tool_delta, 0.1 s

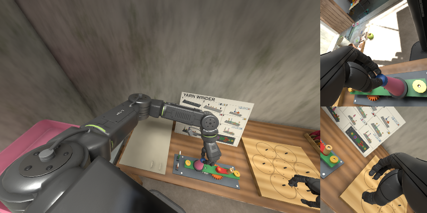R 493 487 44, 0 100 1, 7 -1 100, 33, tips 12 16 104, 20 62 105, 5 62 105, -9 34 55, -18 33 50. L 209 538 173, -4 100 1, -30 -2 95, 6, tips 13 -30 104, 20 -48 106, 5 -49 106, -8 -34 56, -18 -33 50. Base. Camera 700, 0 72 70, 100 0 0

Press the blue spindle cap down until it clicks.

R500500500500500500501t500500500i500500500m500500500r500500499l500500500 L500499506500500500499t500500500i500500500m500500500r500500500l500501500 B500500500
